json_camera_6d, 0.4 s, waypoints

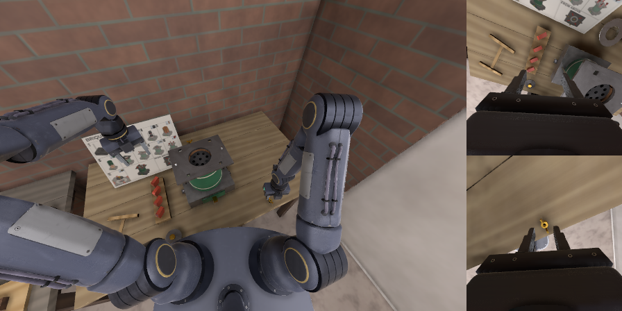R 197 210 788, 1 60 80, 100 -5 3, 37. L -373 6 604, 0 60 80, 76 -52 39, 72. Base. Camera 1592, 0 -60 -80
{"right": {"position": [0.197, 0.210, 0.788], "rotation": [-0.061, -0.795, 0.603, 0.998, -0.052, 0.033], "gripper": 0.037}, "left": {"position": [-0.373, 0.006, 0.604], "rotation": [-0.650, -0.608, 0.456, 0.760, -0.523, 0.386], "gripper": 0.072}, "base": [0.000, 0.000, 0.000]}

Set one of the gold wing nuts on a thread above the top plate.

{"right": {"position": [0.198, 0.235, 0.821], "rotation": [-0.061, -0.800, 0.597, 0.998, -0.047, 0.039], "gripper": 0.037}, "left": {"position": [-0.373, 0.006, 0.604], "rotation": [-0.650, -0.608, 0.456, 0.760, -0.523, 0.386], "gripper": 0.072}, "base": [0.000, 0.000, 0.000]}
